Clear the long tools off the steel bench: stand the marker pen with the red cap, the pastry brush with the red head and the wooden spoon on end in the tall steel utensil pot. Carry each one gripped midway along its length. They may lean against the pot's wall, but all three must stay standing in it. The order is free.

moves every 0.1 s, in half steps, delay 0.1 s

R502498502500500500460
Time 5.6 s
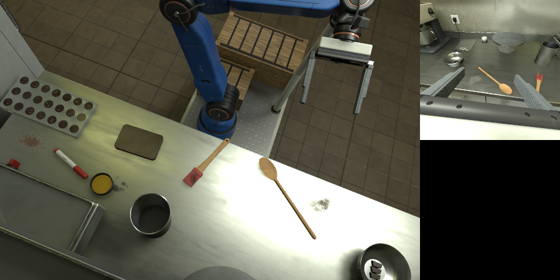C567 R596675348483545412405515526128

R488500499500504500460
R462504496500508500460
R430512493502516502460
R403520490504522502466
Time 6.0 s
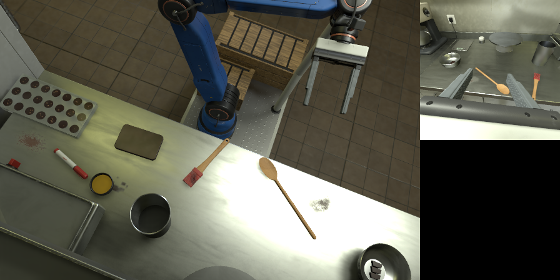C567 R590676347479545413406515530088

R389530486504528502500
R383532487504528502500
R385534488504528502500
R385534488504528502500
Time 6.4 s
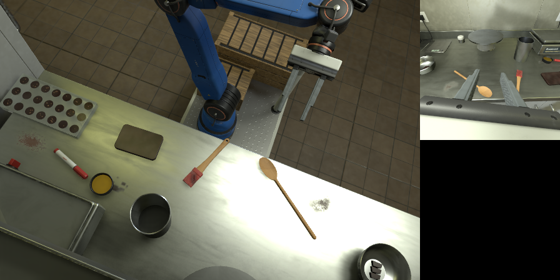C567 R568682344464547419412512547053

R389534486504528502500
R393532487502526500500
R397530487502524500500
R401528487502522502500
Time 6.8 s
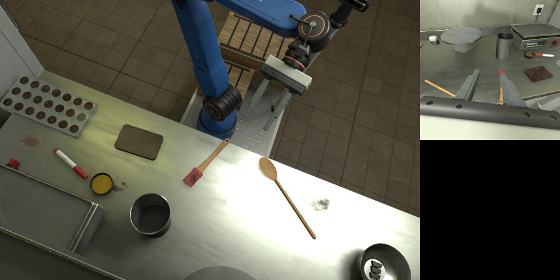C567 R545689340450548428422511562053

R405526488504522502500
R407528488504522500500
R407528488502522500500
R407526488502524502500
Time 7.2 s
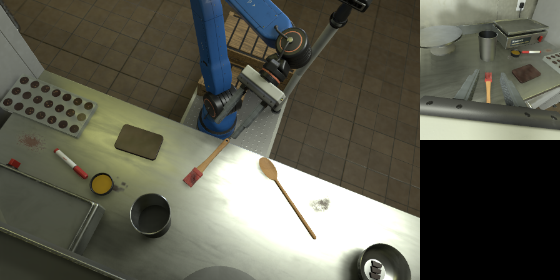C567 R525696337440550438433509573053

R405528486502524502500
R403528484504524500500
R399528485504524500500
R395530483502526500500
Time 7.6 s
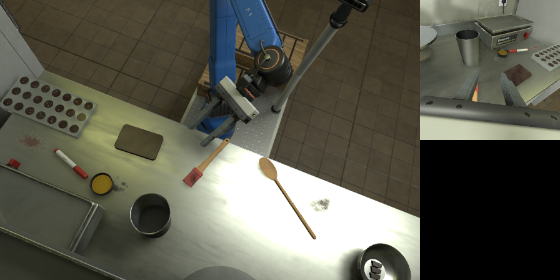C567 R505702334431552450445508583053

R391532482502526500500
R389532482504528500500
R389532482504528500500
R389530482504528502500
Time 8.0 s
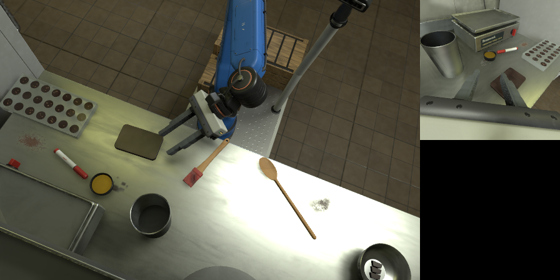C567 R482709330423553464461506592053

R389530482502528502500
R389530482502530500500
R389530480502530498500
R389530480504530500500
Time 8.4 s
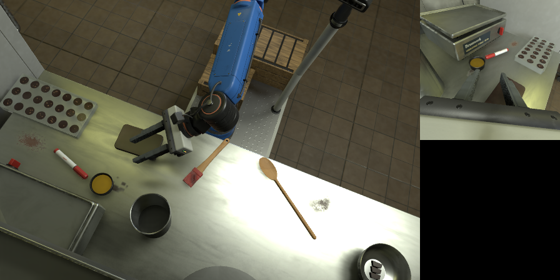C567 R459716326418555481480504598053

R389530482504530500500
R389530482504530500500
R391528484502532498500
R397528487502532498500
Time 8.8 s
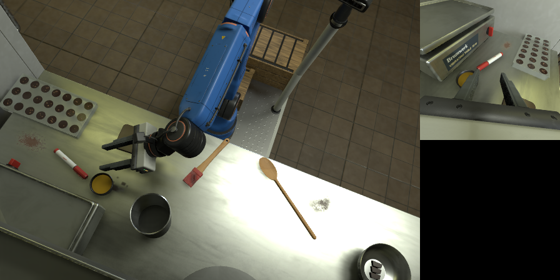C567 R437723323417556499501502600053

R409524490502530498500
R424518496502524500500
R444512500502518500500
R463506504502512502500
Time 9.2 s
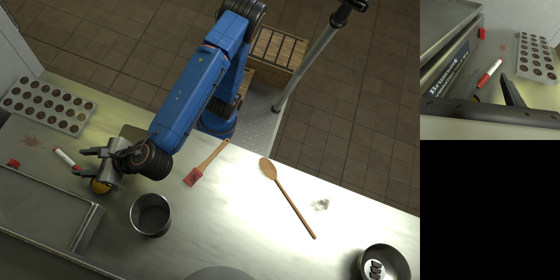C567 R419729321420558516520501598053

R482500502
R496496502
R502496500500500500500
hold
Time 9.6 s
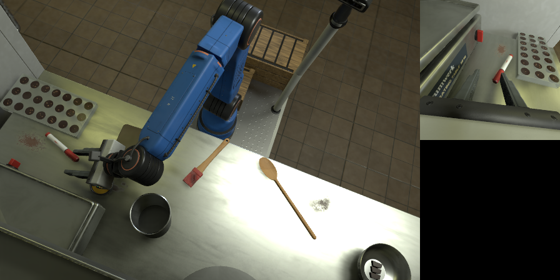C567 R415729322420557519523500597053

R502496500500500500496
R495492510500506500500
R484490522500514502500
R468492539500522502500
R454494555500530502500
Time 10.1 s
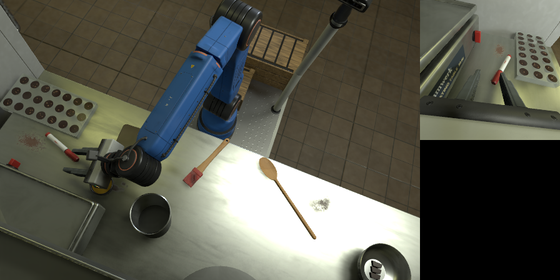C567 R414729323421557523528500596049

R451496559502532502500
R458498552502530502500
R474502537502524502500
R483502526500518502500
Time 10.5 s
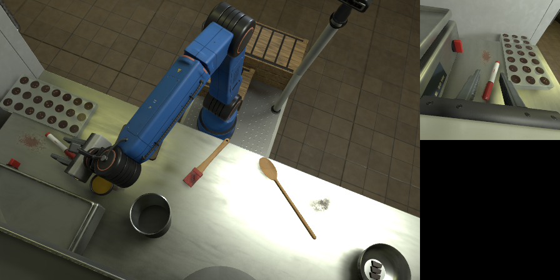C567 R404729334427557538546500589049

R493502513502510502500
hold
R504496502500502500500
hold
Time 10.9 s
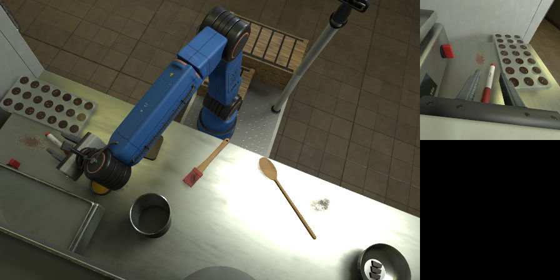C567 R401730337430556545554500584049

hold
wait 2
R504492500
hold
R504492500
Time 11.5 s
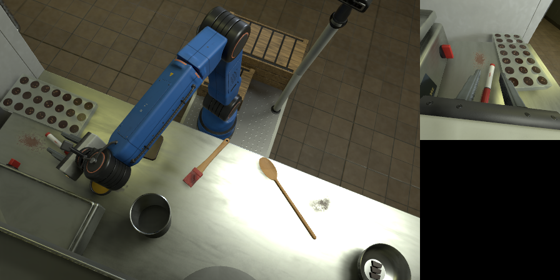C567 R402730337430556545554500584049

hold
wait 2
R502498502500500500492
R502502504
R500504504
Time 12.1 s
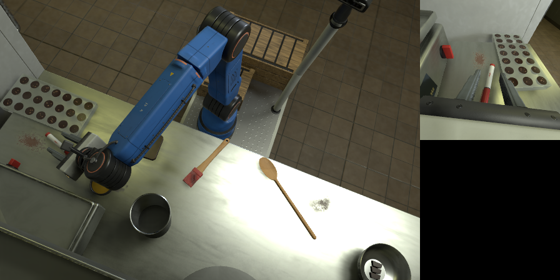C567 R402730337430556545554500584049

R500506504
R500506502500498500500
R500508504
R500506504
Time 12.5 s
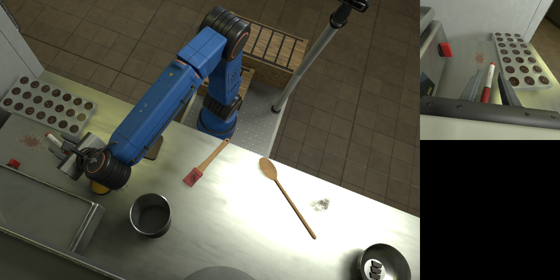C567 R401732338430556544553500585041

R500506504
R500506502
R500506502
R500506502
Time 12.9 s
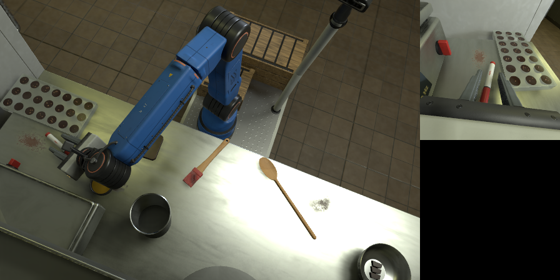C567 R401734338430556544553500585041

R500506504
R500508504
R500508502
R500506502
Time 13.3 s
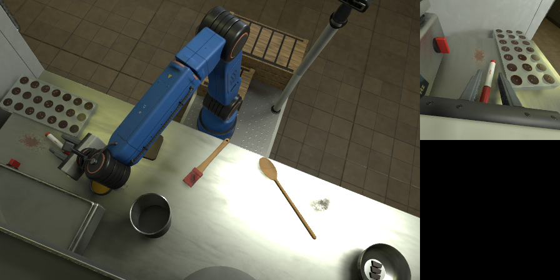C567 R400737339430556544553500585041

R502496502
hold
hold
R502496500
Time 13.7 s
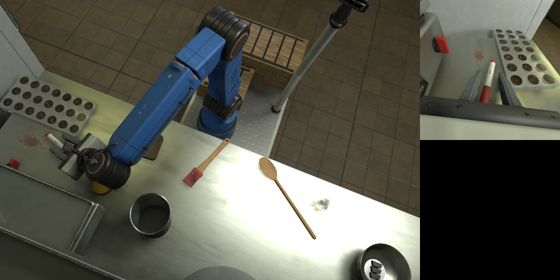C567 R400737339430556544553500585042

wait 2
R500494500
R500494500500500502460
R502494502500500502460
R504496502500500500460
hold
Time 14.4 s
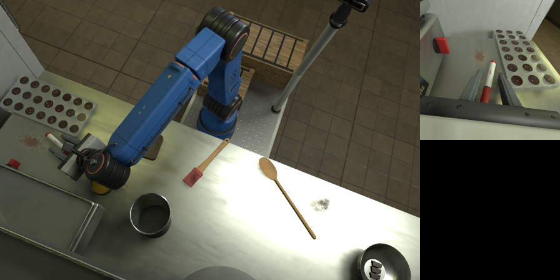C567 R400736339430556544553500585041

hold
R502494500500500502475
hold
hold
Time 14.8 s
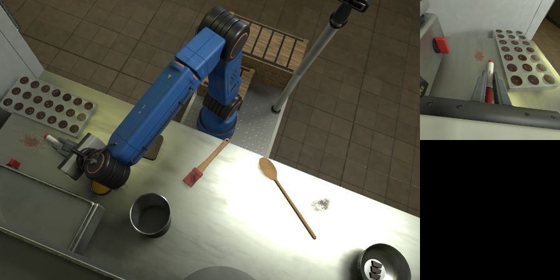C567 R400736339430556544553500585016

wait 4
R508488497494498501500
R515478490487498505500
R526464483477496508500
R533456475467494511500
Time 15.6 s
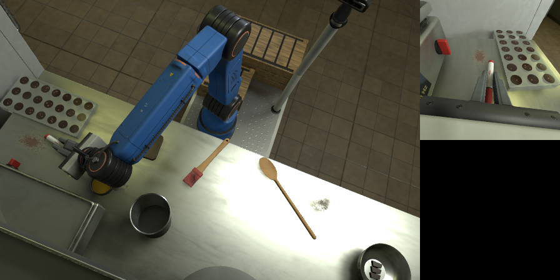C567 R401735338429556542553504585016

R541444470459494512500
R548438465453494509500
R553436459451494505500
R555436460451494503500
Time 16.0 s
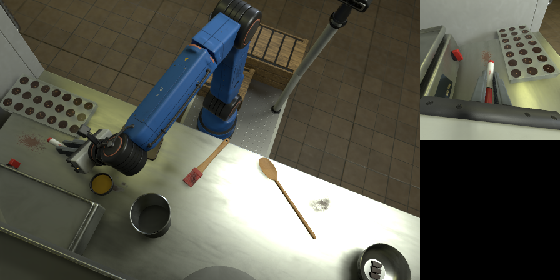C567 R408725332423560524549530582016

R557438458452496499500
R561438456450496495500
R561438454451496491500
R563440454453496487500
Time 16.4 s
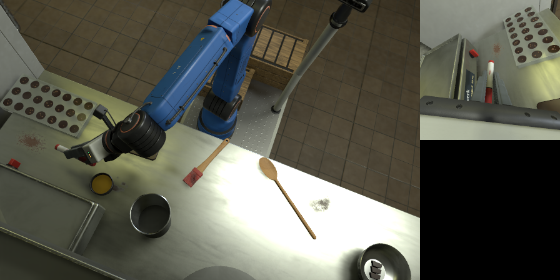C567 R420713323423564501547556568016

R563442454456496483500
R567442455456498481500
R567446453456498477500
R570448451459500473500
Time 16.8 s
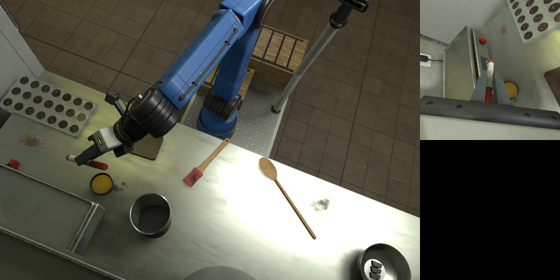C567 R432702314430568479553569549016

R570448451461500470500
R570452451463500466500
R570454451466500462500
R572458451470502461500
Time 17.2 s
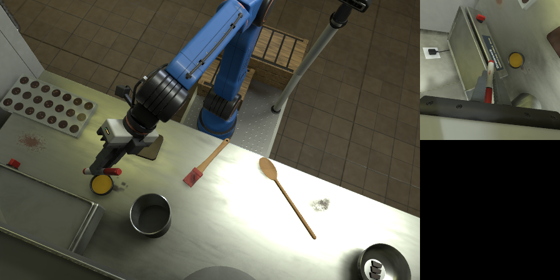C567 R446692304444572460567568529016

R574462452474504459500
R574466452479504455500
R574470452481504454500
R572476451485506452500
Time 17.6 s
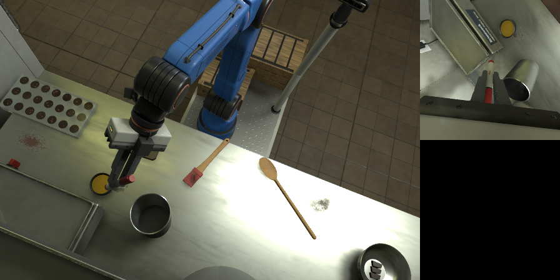C567 R460685294463577448585551515016

R572482451491506451500
R567488453495506451500
R557496460501508456500
R546502469502508462500
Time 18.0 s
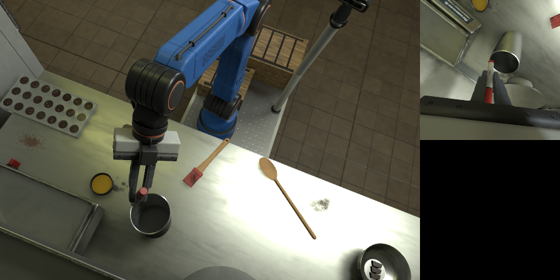C567 R474681284486581443597522508016

R531510477503504472500
R518510486502502482500
R507506493503502490500
R504500498
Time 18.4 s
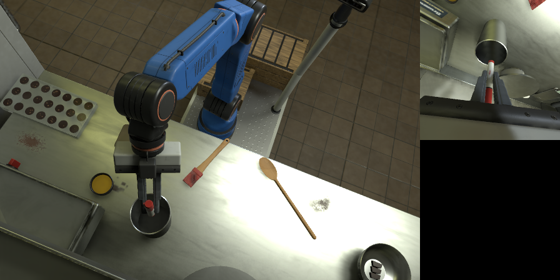C567 R480683279501583445600501504016

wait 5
R502496502
hold
hold
hold
R500516500502500500500
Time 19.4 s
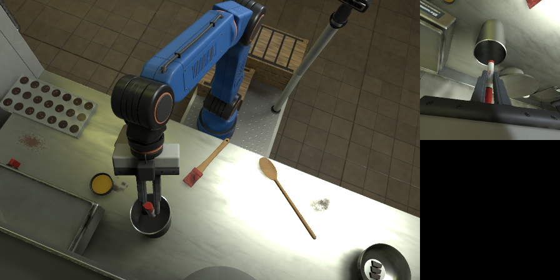C567 R480683279502584446600500503016

R496536500508500501500
R492564497516500502500
R492578499524500503500
R494588499530500501500
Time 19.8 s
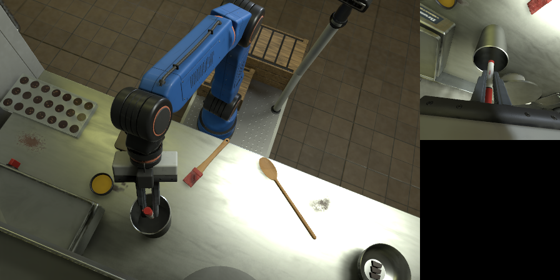C567 R479693278502588452600500503016

R500588504532500501500
R502590502532500501500
R502584504530500501500
R502574502522500500500
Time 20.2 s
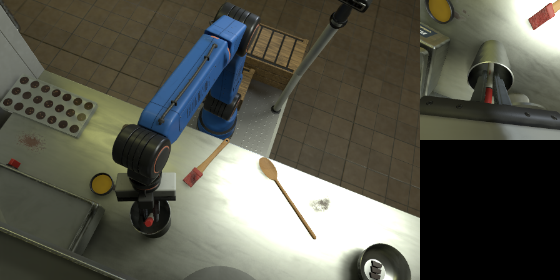C567 R478712279501596472600500503016

R502560502514500501500
R502542502506500501500
R502530500
R502516502
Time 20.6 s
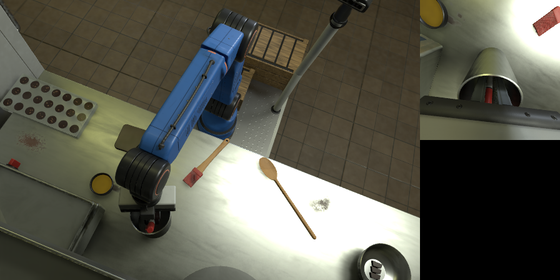C567 R478724279501598480600500503016

R502510500
hold
R502500500
hold
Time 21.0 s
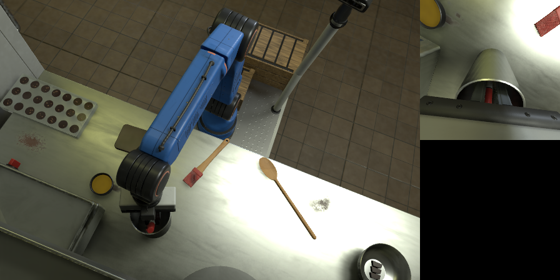C567 R478726279500598480600500503016

hold
R502496500
hold
hold
hold
R502496502500500500511
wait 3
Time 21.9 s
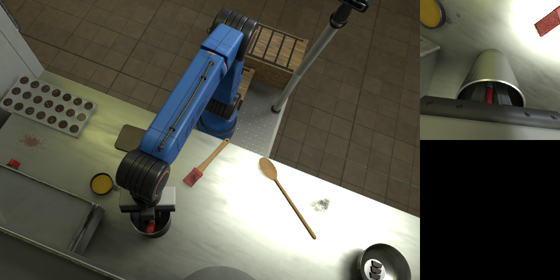C567 R478726279501598480600500503016

hold
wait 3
R502482500
R502466500498500500500
R504442500494500501500
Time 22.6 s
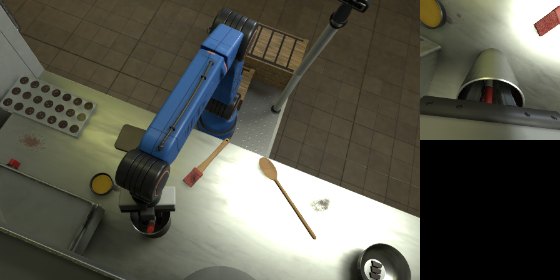C567 R478724279501598480600500503027

R504424502488500501500
R504408500478500500500
R502402502470498499500
R505402509467490505500
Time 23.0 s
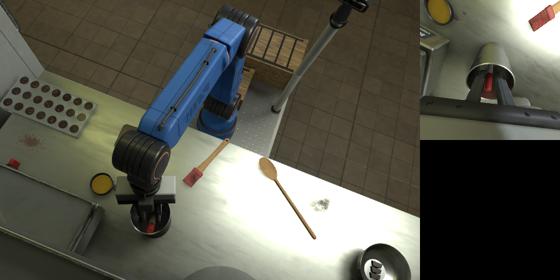C567 R478709278501595470600500503027

R508412519470478513500
R518440534475464526500
R529468547478452536500
R540490555481448544500
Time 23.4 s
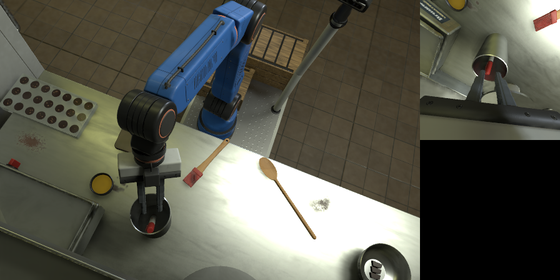C567 R480695283498588452597514521027

R542506555485448549518
R547516553489450551500
R547522553492452553500
R547528553496454556500
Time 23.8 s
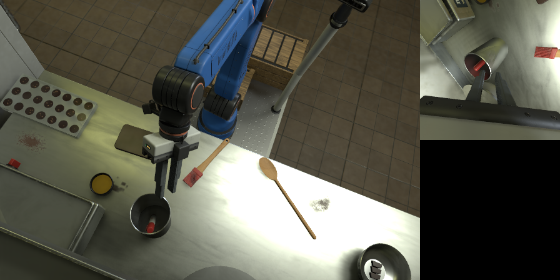C567 R488697294489580441573547550034

R547532553498454556500
R547534551502456557500
R547536551504458559500
R547538549508460561500
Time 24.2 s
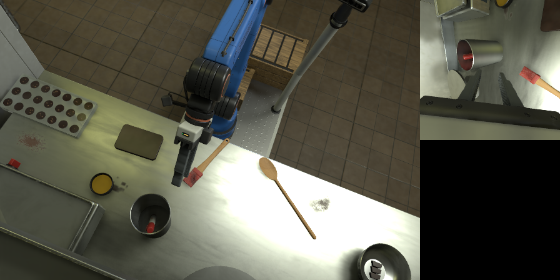C567 R497704304478573435531568566045

R545540551512462562500
R545542549516464560500
R543544547520464560500
R541546545522464561500
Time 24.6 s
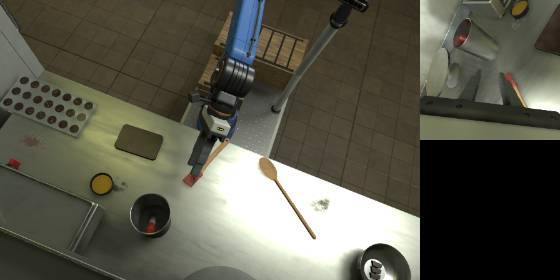C567 R506713314466566433482565573045

R540548544526466561500
R538548542528468559500
R534550538530470558500
R527546529531474552500
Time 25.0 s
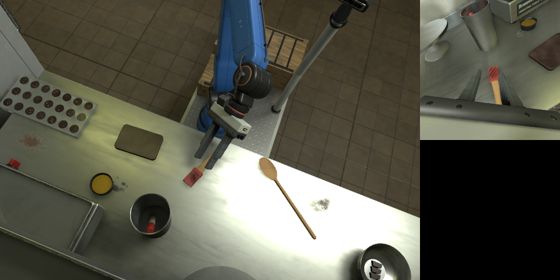C567 R514723322454560435442535573045

R520540520528478543500
R513532513523484533500
R507522509516490522500
R504512502509494511500
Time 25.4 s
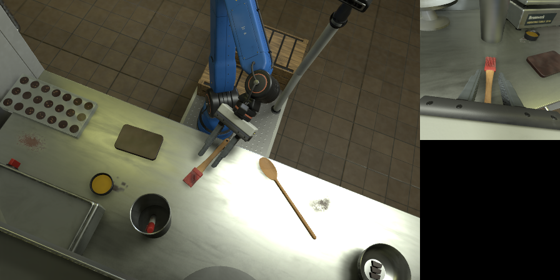C567 R517731326446557438426503567045

hold
hold
hold
R502498500
R500502500
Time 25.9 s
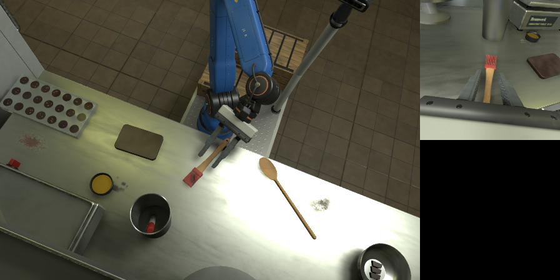C567 R517732326446557438424500566045

R500506500
R500506498500502498500
R500506498
R500506498
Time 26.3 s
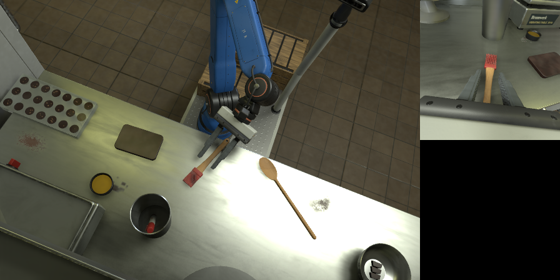C567 R517734326446557438425500566045

R498506500
R498506498
R500506498
R502506500
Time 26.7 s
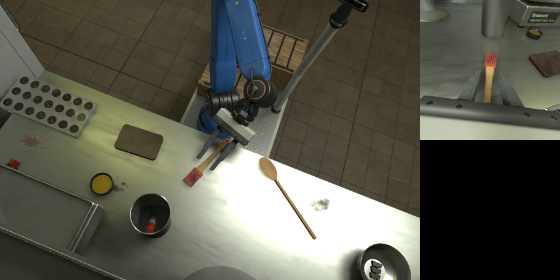C567 R516736325446558439425500566045

R502496500
hold
hold
hold
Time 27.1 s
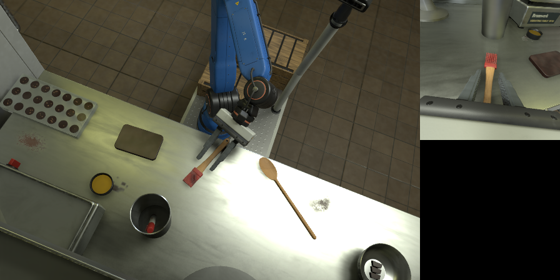C567 R516736325446557439425500566045

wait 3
R502496502500500500460
R502496502500500500460
R502496500500500500460
hold
R502496500500500500460
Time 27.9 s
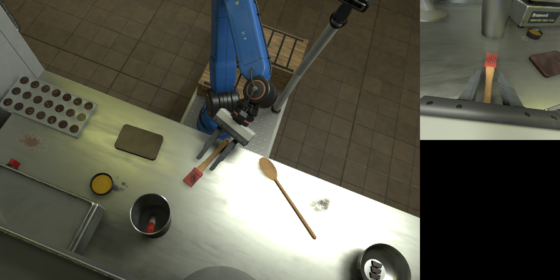C567 R516736325446558439425501566028

R502496502500500500480
hold
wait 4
R502486502494502495500
R500472502489504487500
